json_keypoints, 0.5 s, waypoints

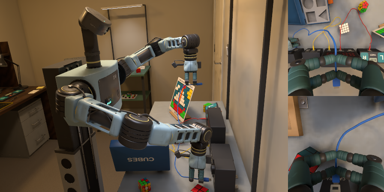R 489 -80 37, -10 -3 -99, -11 99 -2, 0, tips 19 -5 109, 19 7 110, -19 6 109, -19 -7 109. L 441 241 343, 0 -1 -100, -10 99 -1, 0, tips 19 5 110, 19 -7 110, -19 -6 109, -19 7 109. Base. Camera 577 -913 701, -30 90 -32, 95 29 -8
{"right": {"points": [501.0, -76.2, 156.5, 490.4, -89.8, 37.3, 488.1, -70.0, 37.0], "thumb": [18.6, -5.2, 109.4], "index": [18.6, 7.0, 109.5], "middle": [-18.6, 6.5, 108.6], "ring": [-18.6, -6.8, 108.7]}, "left": {"points": [440.6, 241.9, 463.4, 439.6, 251.3, 343.4, 441.7, 231.4, 343.5], "thumb": [18.6, 5.1, 109.7], "index": [18.6, -7.2, 109.8], "middle": [-18.6, -6.3, 108.5], "ring": [-18.6, 7.1, 108.8]}, "base": [0.0, 0.0, 0.000]}

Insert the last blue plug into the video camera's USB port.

{"right": {"points": [514.1, -77.1, 156.3, 502.5, -90.5, 37.2, 500.2, -70.6, 36.9], "thumb": [18.6, -1.0, 106.2], "index": [18.6, 0.0, 104.5], "middle": [-18.6, 1.4, 104.6], "ring": [-18.6, -1.8, 104.7]}, "left": {"points": [440.7, 241.8, 463.5, 439.7, 251.1, 343.4, 441.7, 231.2, 343.5], "thumb": [18.6, 0.0, 105.6], "index": [18.6, -0.1, 104.7], "middle": [-18.6, -1.3, 104.5], "ring": [-18.6, 2.0, 104.8]}, "base": [0.0, 0.1, 0.000]}
